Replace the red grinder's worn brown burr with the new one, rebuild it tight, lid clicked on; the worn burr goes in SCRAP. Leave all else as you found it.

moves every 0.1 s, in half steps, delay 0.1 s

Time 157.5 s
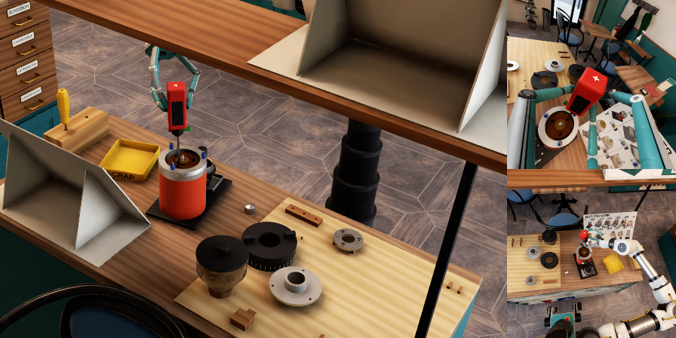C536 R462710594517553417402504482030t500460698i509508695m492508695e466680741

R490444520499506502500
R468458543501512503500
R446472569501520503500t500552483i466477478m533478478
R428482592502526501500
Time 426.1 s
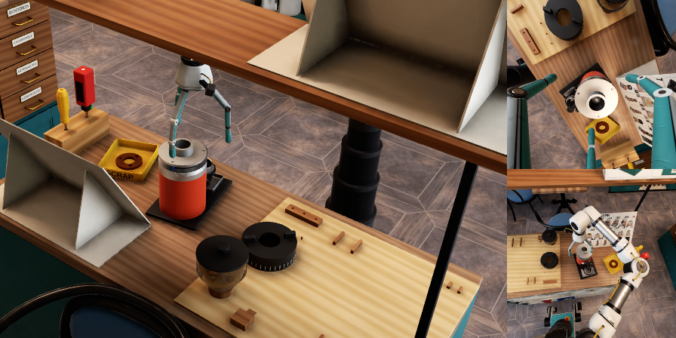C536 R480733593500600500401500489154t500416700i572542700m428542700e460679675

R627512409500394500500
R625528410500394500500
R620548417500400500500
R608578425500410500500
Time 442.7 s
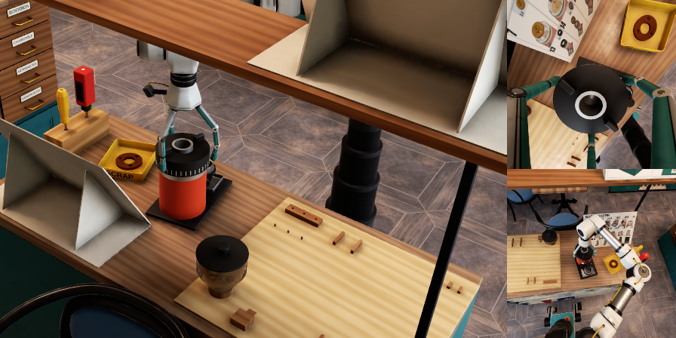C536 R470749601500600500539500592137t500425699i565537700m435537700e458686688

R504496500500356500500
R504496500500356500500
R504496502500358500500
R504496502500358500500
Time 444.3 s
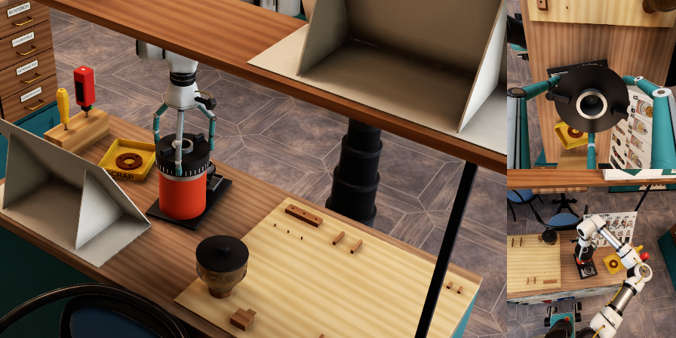C536 R470748601500600500411500454137t500425699i565537700m435537700e458685689

Rt500503500i498499500m502499500
R504496500500502500500t500506500i493496500m507496500
Rt500506500i492495500m504498500
R504496502500504500500t500502500i499500500m501499500
R504496502500504500500t500519501i477487501m524486501
R504496502500510500500t500538499i454473497m548472496
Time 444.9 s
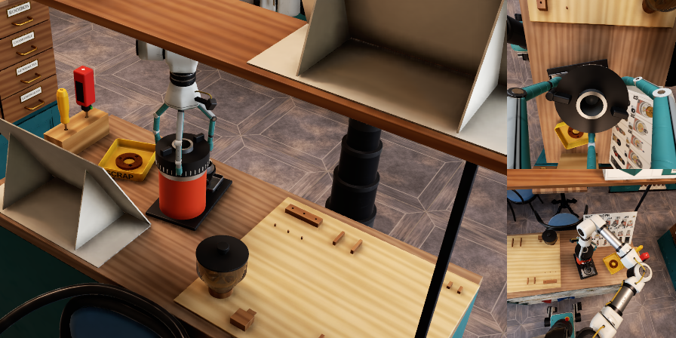C536 R470748601500600500411500455131t500429699i562536699m438536699e458685689

R502496501500528500500t500552494i436463488m564462488
R503498499500552500500i436463488
R503498499500588500500t500550495m562462488
R503498499500618500500t500548496i439465490m560463489
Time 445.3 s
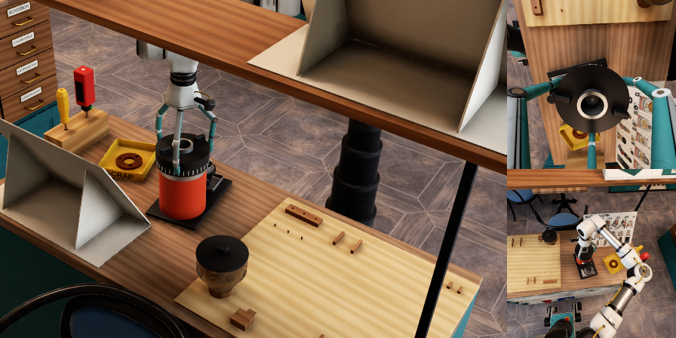C536 R470748601500600500405500470127t500432699i561535700m440536700e458685689

R502496501500640500500t500546496i441466490m558464490e500498500
R500498500500650500500t500545496i442466491m557465490
R500498500500652500500m556465491
R501498503500652500500t500544497i442467491
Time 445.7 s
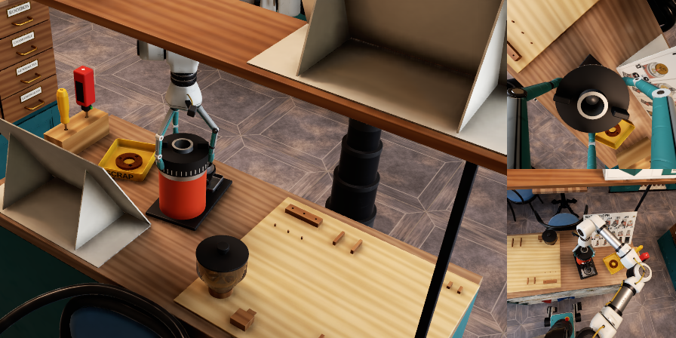C536 R470748601500600500408500540127t500432699i561536700m440536700e458685688

R501498503500654500500i443467491
R501498503500654500500
R501498503500654500500
R501496503500654500500
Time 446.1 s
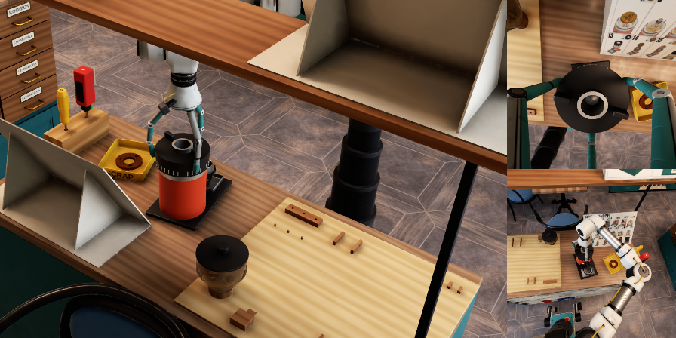C536 R470748601500600500467500594127t500432699i561536700m440536700e458686688

R503498503500654500500t500544497i443468492m555466492e500504506
R503498503500654500500
R503498503500654500500
R505498504500652500500
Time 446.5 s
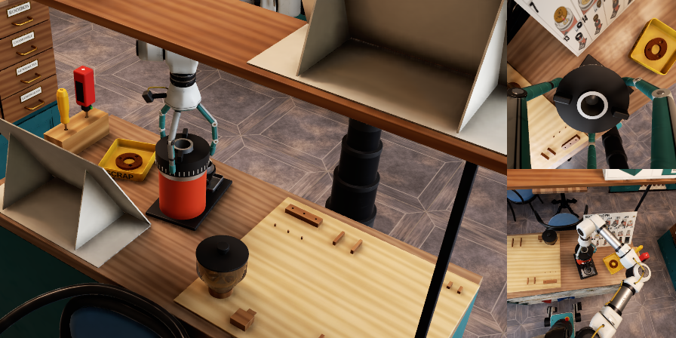C536 R469748601500600500547500588127t500432699i561536700m439536700e458687688

R505498504500652500500m556466491
R505498504500652500500
R506498502500654500500e500504506
R506498502500654500500
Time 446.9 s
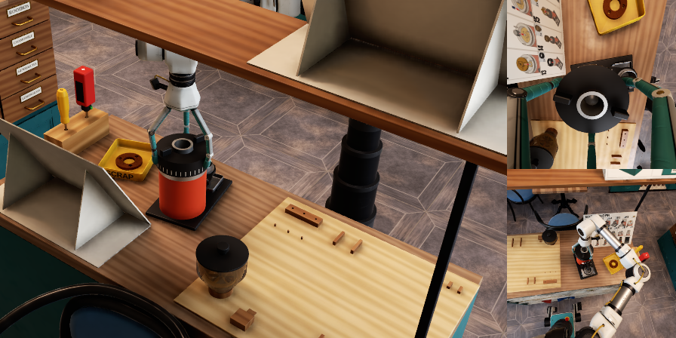C536 R469748601500600500593500536127t500432699i560536700m439536700e458688688

R506498502500654500500
R506498502500652500500
R506498500499652502500
R506498500499646502500
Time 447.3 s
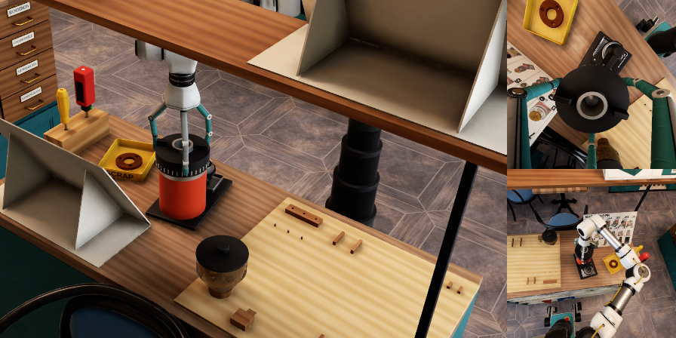C536 R469749601500600500590500456127t500432699i560536700m439536700e458688688

R506496500500616500500
R504496500500578500500
R504496500500542500500
hold
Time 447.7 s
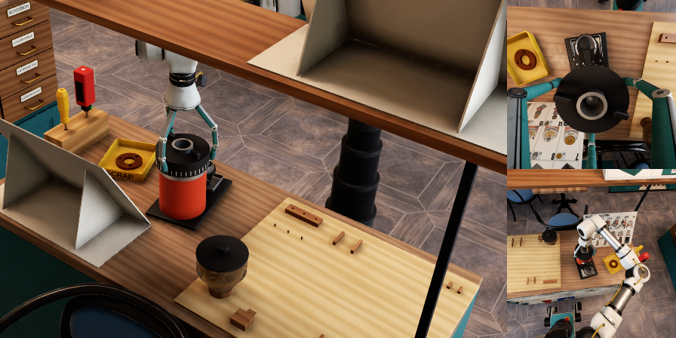C536 R469749601500600500543500410127t500432699i560536700m439536700e458689688

hold
Ri444467492m557467491
hold
hold
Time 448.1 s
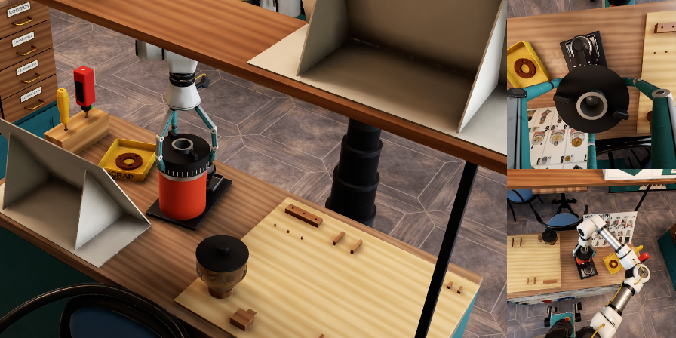C536 R469749601500600500536500407127t500432699i561536700m440536700e458689688

R505496498500498500500t500522500i471483500m529483500
R505496498500496500500t500499500i499500500m500499500
R505496498499494502500i501500500m499500500
R504496500499490502500t500499500i501501500m499501500
R504496500499474502500t500499500i502501500m500502500
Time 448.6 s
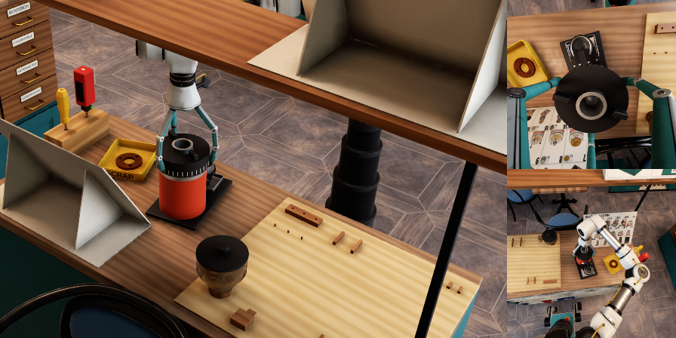C536 R470749601500600500538500407132t500428699i562537700m437536699e458689688

R502498501500450500500t500499500i502501500m499502500
R502498501502418501500t500498500i502501500m498502500e498492504
R502498501502390501500i501500500
R504496502500370500500i499500500m501500500
